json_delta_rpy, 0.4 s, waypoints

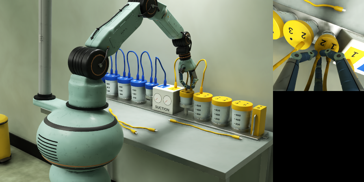R 651 -39 168, 19 -15 -97, 22 97 -11, 8, tips 0 -11 144, 10 6 144, -11 6 145. Base. Camera -974 -1092 676, 72 64 -27, 66 -75 0

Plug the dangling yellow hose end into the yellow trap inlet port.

{"arm": {"position": {"x": 0.6, "y": -1.3, "z": -18.4}, "rotation": {"roll": -0.4, "pitch": 0.3, "yaw": 0.4}, "grip": 0.31, "thumb": {"thumb_x": 0.0, "thumb_y": 33.4, "thumb_z": -26.6}, "index": {"index_x": -38.6, "index_y": -22.8, "index_z": -42.8}, "middle": {"middle_x": 39.3, "middle_y": -23.8, "middle_z": -42.8}}, "base": {"forward": 0.1, "left": -0.3, "turn_left": 0.0}}
